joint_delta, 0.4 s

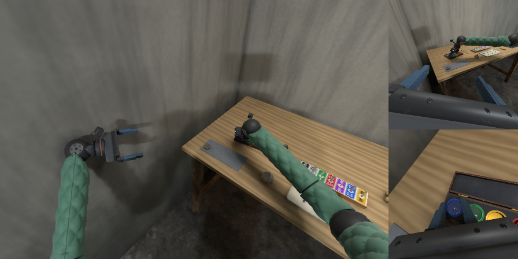R joints 37 28 -40 83 -158 63 34, 967 -236 38, 63 1 -78, 1 -100 -1, 34. L joints 4 14 15 117 85 -81 110, 672 267 236, 44 -88 -19, -88 -38 -29, 110. Torso joints 797. Camera 147 4 765, 76 4 -65, 5 -100 0

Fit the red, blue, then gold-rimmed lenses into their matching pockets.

R499499499497499497500466
